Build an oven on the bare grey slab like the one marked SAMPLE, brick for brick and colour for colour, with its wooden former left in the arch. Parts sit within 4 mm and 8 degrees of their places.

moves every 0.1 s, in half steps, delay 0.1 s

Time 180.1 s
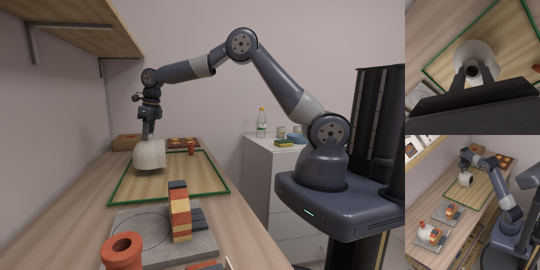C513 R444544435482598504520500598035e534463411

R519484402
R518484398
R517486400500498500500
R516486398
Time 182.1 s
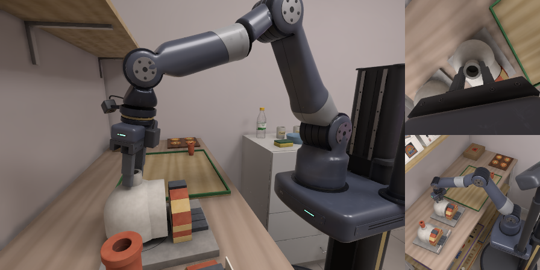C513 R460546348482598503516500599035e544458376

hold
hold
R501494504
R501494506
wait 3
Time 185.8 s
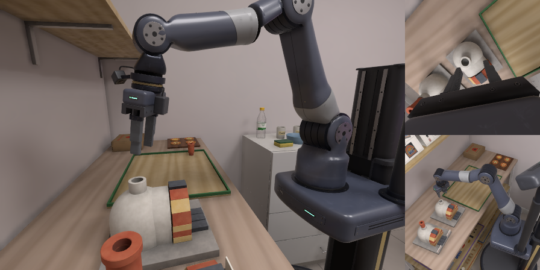C513 R465527359482598503516500599052e555449385

R517504603
R515520603500502500500
R515528603
R516528601
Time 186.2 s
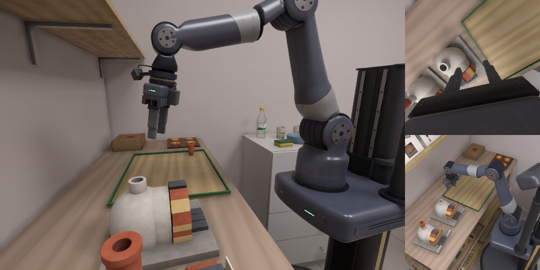C513 R469529382482598503517500598052e559446393

R514530601502502500500
R514528599
R514528601
R515528603500502500500
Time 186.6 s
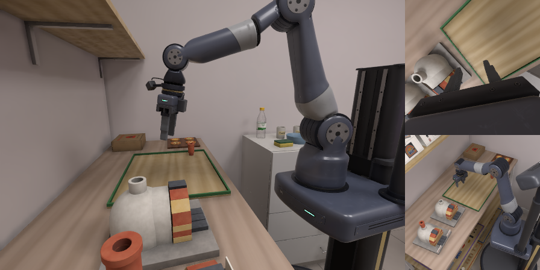C513 R472535404483598503518500598052e560446400

R516530601
R516530601
R514528601
R514530601502502500500
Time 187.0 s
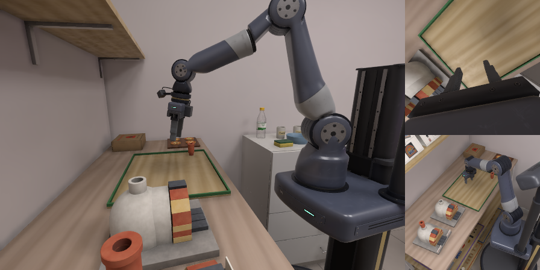C513 R475542426483598503519500598052e558447407

R514530601
R514530601500502500500
R514528599
R514528601
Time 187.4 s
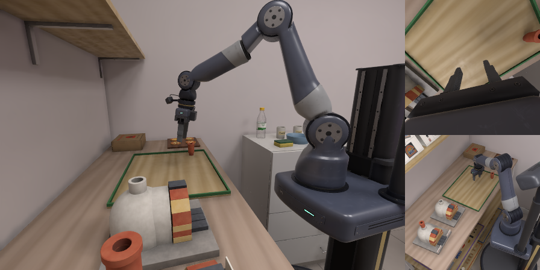C513 R478549449483598503520500598052e554451417

R514530601502502502500
R514530601
R514528599500502500500
R516528599
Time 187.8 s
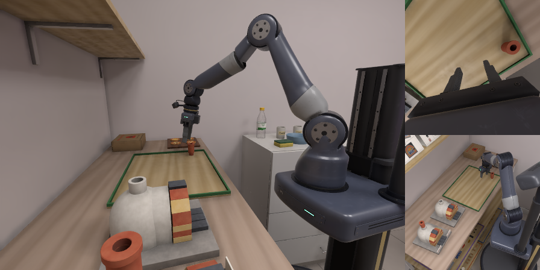C513 R481555471482598504521500598052e551456429

R514528593
R512524583
R510518563
R507510539502502500500
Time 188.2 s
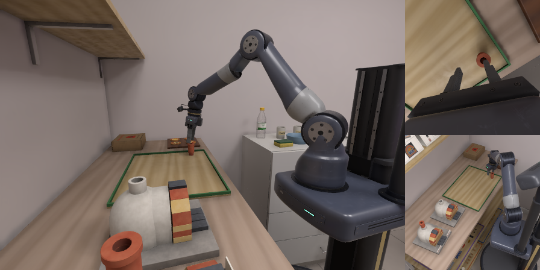C513 R484561491483598503521500598052e549463439

R504504518
R501500506
hold
hold
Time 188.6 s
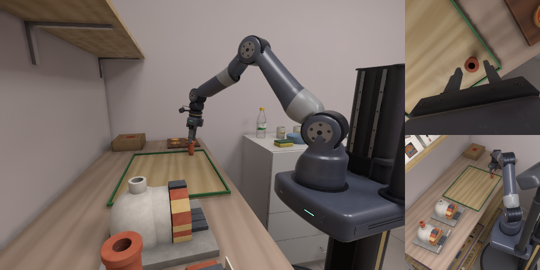C513 R485562495483598504522500598052e548465441

hold
hold
R501498496
R501500494
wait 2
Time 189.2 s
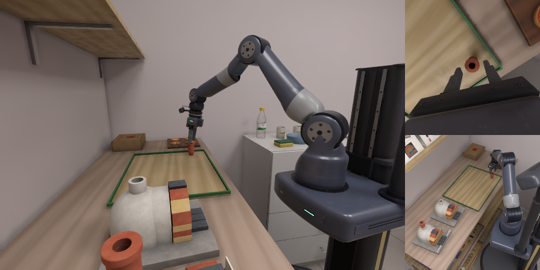C513 R484562494483598504522500598052e548464441

hold
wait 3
R500514498
R498530498
R498532498
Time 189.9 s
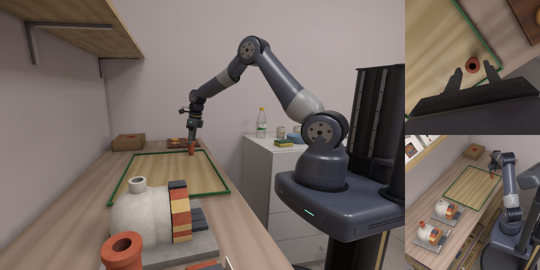C513 R484566494483598504522500598052e547466441

R500524500
R500510500
R500502500
hold
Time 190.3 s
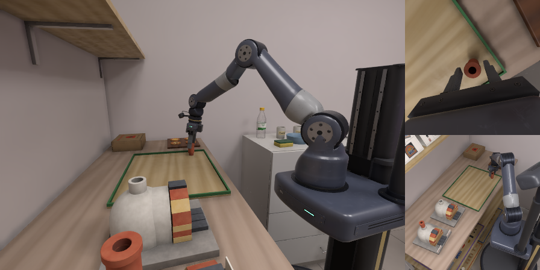C513 R484569494483598504522500598052e546467442

hold
R502498500500500502474
hold
hold
hold
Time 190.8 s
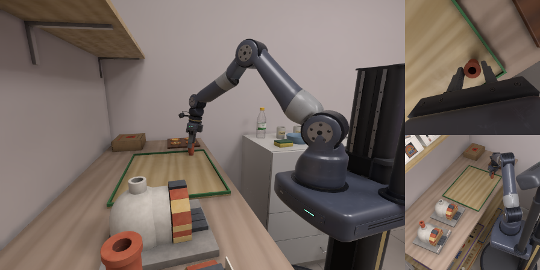C513 R484569494482598504522500597034e546467442

hold
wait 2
R502500498500498500490
hold
hold
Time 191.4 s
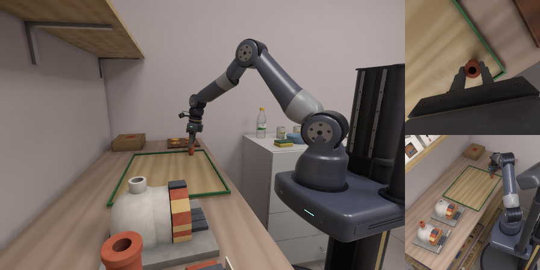C513 R484569494482598505521499598033e546467442

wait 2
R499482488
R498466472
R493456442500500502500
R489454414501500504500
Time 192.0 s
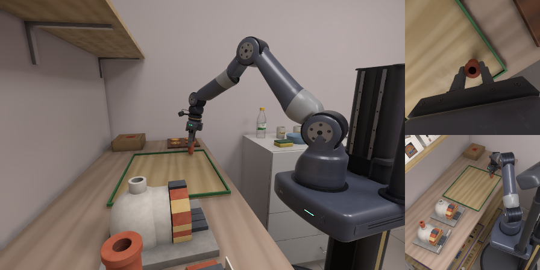C513 R483565490482598504521500598033e548462437

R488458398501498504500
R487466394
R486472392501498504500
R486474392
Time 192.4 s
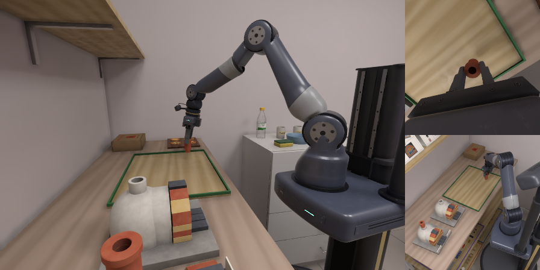C513 R480556468480598505521499598034e552454424

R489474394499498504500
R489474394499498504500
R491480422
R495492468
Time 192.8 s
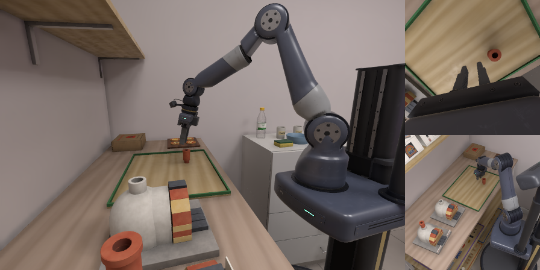C513 R477551445476597505519499598023e556449413

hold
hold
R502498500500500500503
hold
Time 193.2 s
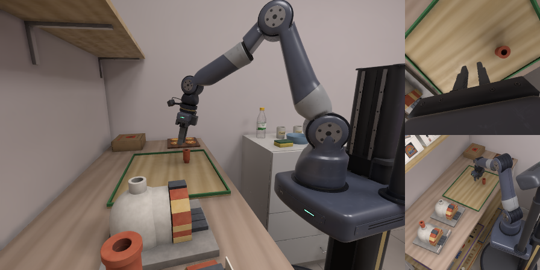C513 R477551443476597505519500598023e556449413

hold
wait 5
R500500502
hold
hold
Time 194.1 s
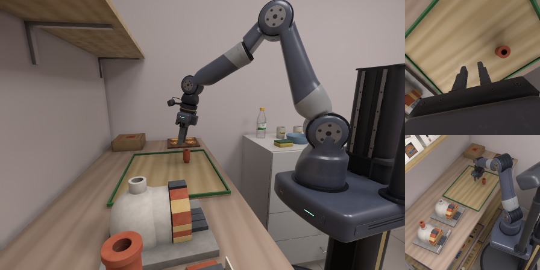C513 R477551443476597505519499598026e556449413

hold
R503506516500500500526
R505516534500502498500
R508528556499502496500
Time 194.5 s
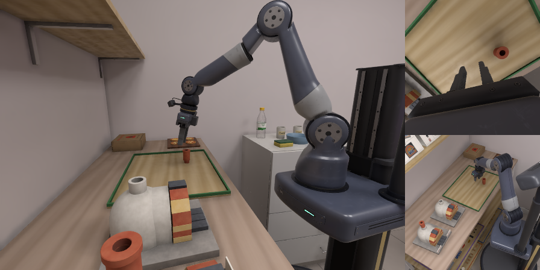C513 R477552447477597505520500598041e555450415

R510536574499502494500
R511538579499502494500
R510534574499502494500
R507524552
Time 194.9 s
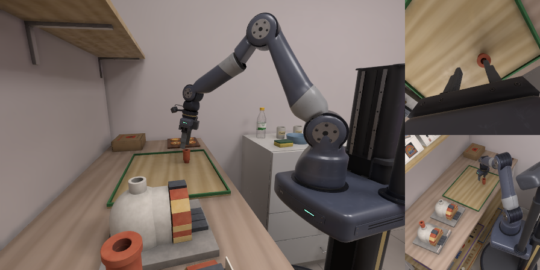C513 R479560463482598504521500598052e550455424

R505516532
R503506516
hold
hold
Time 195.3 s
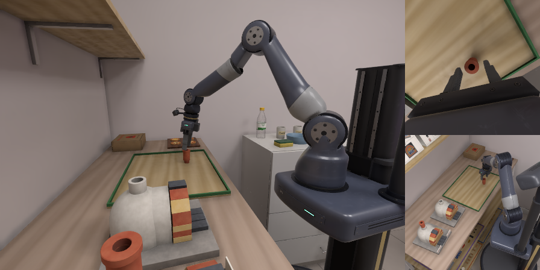C513 R480563467482598504521500598052e548457427

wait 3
R502500500
hold
R502500500500500498500
hold
hold
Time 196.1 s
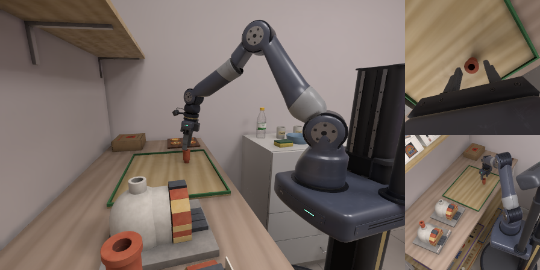C513 R480563467483598504521500598052e548457427

hold
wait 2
R500514498
R499530496500500502500
R499532496
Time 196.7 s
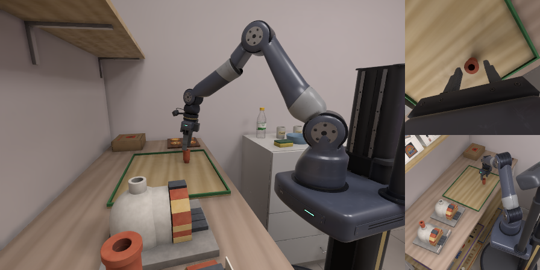C513 R480565467483598504521500598052e547458428

R502522498
R502512498
hold
hold
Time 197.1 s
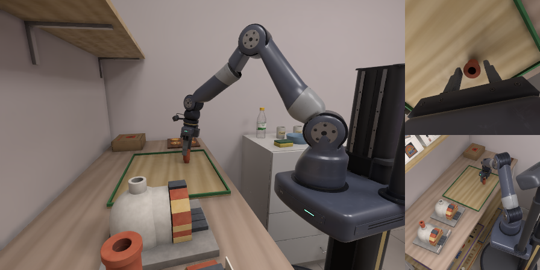C513 R479569467482598504521500598052e546460428

R502498500
R502498500500500500473
hold
hold
hold
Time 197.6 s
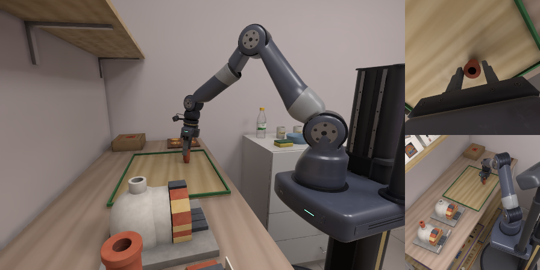C513 R480569467482598504521500598036e546459428

hold
hold
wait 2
R500482490500500500490
R498464474
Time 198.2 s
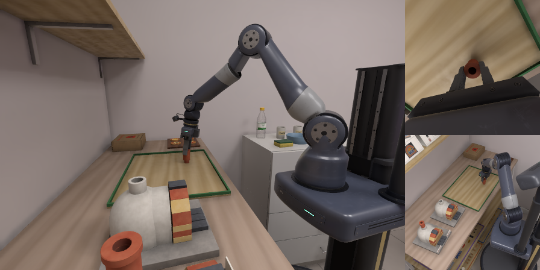C513 R479568466482598504521500598033e546459428

R494452444502500502500
R490450418501500504500
R489454404501498504500
R488458398499498504500
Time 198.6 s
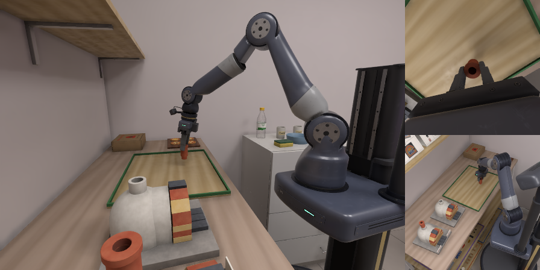C513 R477558450480598505521499598033e551452418

R487462394499498506500
R487466396
R487468396501498504500
R488468398501498504500
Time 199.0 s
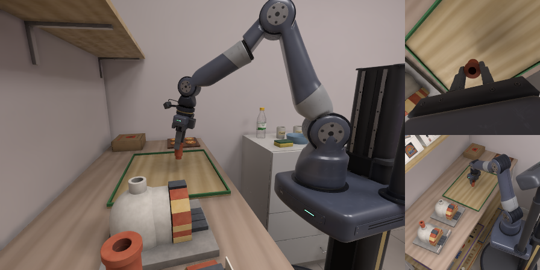C513 R474550427477597506520499598033e556448407

R487466396499498504500
R487466394499498504500
R485466397499498506500
R487468396499498506500
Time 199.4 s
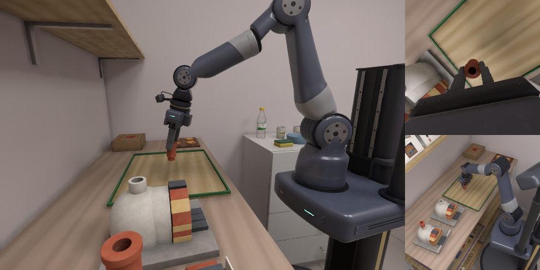C513 R471543404473596506519500598033e560446398

R487466396501496504500
R486466399501496504500
R486468399499498504500
R487468396499498504500
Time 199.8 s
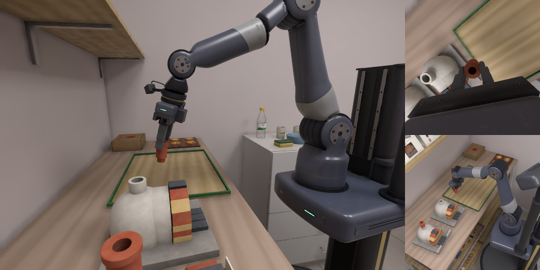C513 R468536381470595506517500599033e561446391

R487470396499498504500
R488472398499498504500
R486480401501498504500
R488488410501498504500
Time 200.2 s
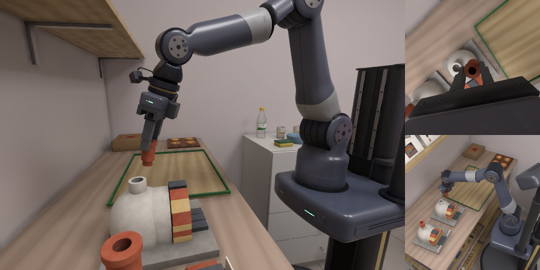C513 R465530358467594506516500599033e558448383

R492504436
R497514466498500502500
R499512488
hold
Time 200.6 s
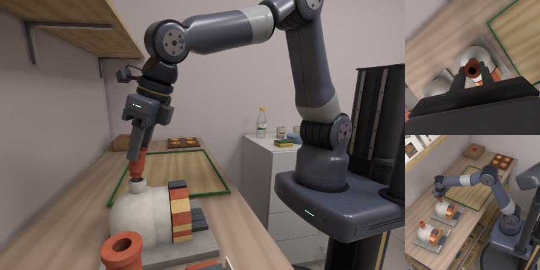C513 R463532348465594505515500599033e556450379

hold
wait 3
R501498504
hold
hold
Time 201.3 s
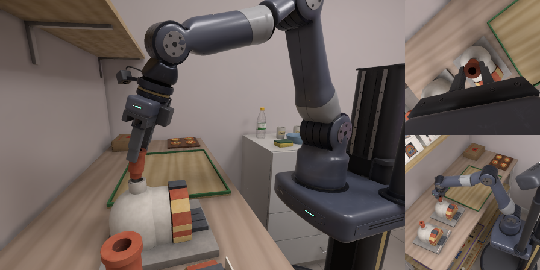C513 R463532348465594505515500599033e556450379

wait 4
R502500502
R505504503
R505506503502500500500
R502506502
R502504502
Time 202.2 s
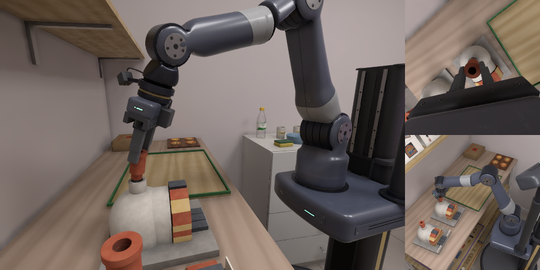C513 R464533348466594506515499599033e555450379

R505502503
R504502501500500498500
R502504502499500496500
R500506502498500492500
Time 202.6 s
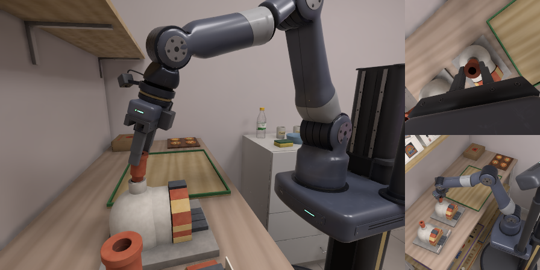C513 R464534348466594506515499599033e555450379

R498508502497500488500
R498508502497500486500
R497506503499500486500
R497506503499500486500
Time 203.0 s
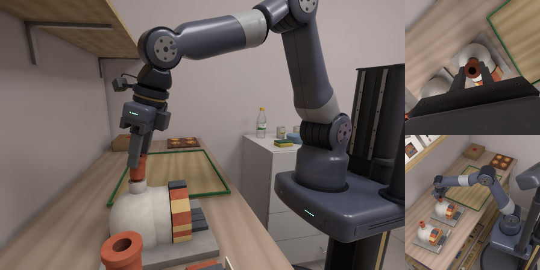C513 R463536349474596504515500599033e551453378

R497506503497500486500
R498504502498500490500
R500502502
hold
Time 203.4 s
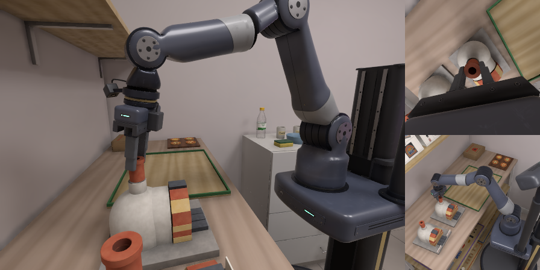C513 R462538349483598503515499599033e547455377

hold
hold
R500500502500500500519
hold
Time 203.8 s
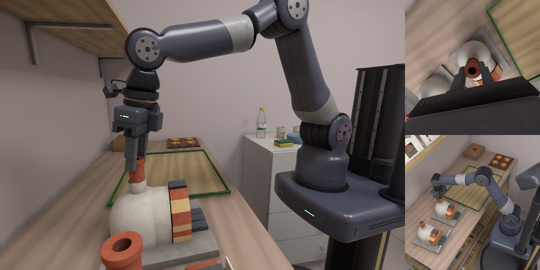C513 R462538349482598503515499599034e547455377

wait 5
R502498502
hold
hold
R503482505
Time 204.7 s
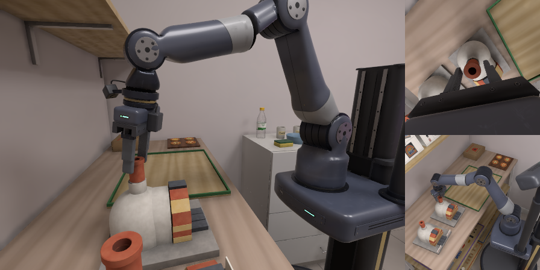C513 R462538349482598503515499599052e547455377

R507462515
R515450542
R521446567500500500540
R525450587500500500540
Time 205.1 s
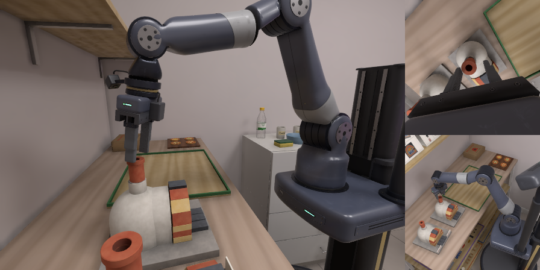C513 R464530355482598503515499599052e552451382

R527460592500500500540
R525470593500500500540
R522478583500500500537
R518484562
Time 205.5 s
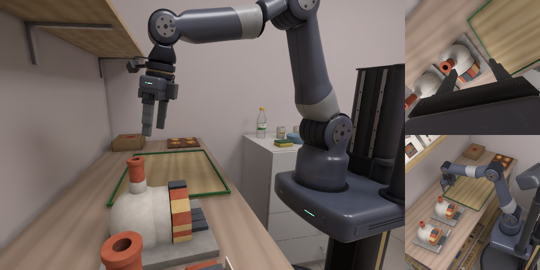C513 R469522374482598503515500599086e561446391

R511490541
R506496519
hold
hold
